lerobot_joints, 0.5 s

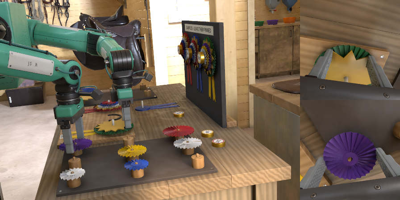R joints 52 96 -78 137 72 -70 61, 320 -424 924, 1 -1 -100, -27 -96 0, 92. L joints 77 -19 -93 65 -102 86 -95, 488 -267 919, 0 0 -100, 0 -100 0, 63. Torso joints 688. Base. Camera 401 -1429 1281, 14 96 -24, 98 -17 -8
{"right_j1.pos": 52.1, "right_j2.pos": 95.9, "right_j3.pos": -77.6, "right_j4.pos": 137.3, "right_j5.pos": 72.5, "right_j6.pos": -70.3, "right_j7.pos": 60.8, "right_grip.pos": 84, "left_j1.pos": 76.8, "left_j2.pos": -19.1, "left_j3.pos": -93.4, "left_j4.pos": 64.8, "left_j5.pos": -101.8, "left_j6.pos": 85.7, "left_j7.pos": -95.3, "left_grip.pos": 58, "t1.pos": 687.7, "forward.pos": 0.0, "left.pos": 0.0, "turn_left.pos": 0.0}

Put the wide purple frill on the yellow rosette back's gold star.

{"right_j1.pos": 53.2, "right_j2.pos": 97.0, "right_j3.pos": -75.6, "right_j4.pos": 138.3, "right_j5.pos": 75.2, "right_j6.pos": -72.2, "right_j7.pos": 60.1, "right_grip.pos": 79, "left_j1.pos": 76.9, "left_j2.pos": -19.1, "left_j3.pos": -93.4, "left_j4.pos": 64.8, "left_j5.pos": -101.8, "left_j6.pos": 85.7, "left_j7.pos": -95.3, "left_grip.pos": 52, "t1.pos": 687.6, "forward.pos": 0.0, "left.pos": -0.1, "turn_left.pos": 0.0}
